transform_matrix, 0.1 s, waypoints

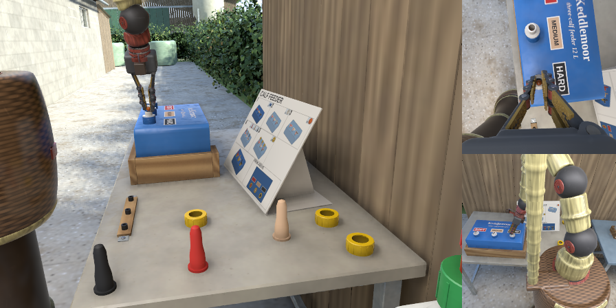R 449 328 1001, 7 36 -93, 98 -20 0, 13. Camera 381 -933 1197, 25 92 -29, 96 -27 -4
matrix: 0.183 0.981 0.070 0.449 0.911 -0.196 0.363 0.328 0.370 -0.003 -0.929 1.001; gripper: 0.013

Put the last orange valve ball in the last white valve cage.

matrix: 0.187 0.980 0.070 0.449 0.910 -0.200 0.364 0.328 0.370 -0.004 -0.929 1.001; gripper: 0.024
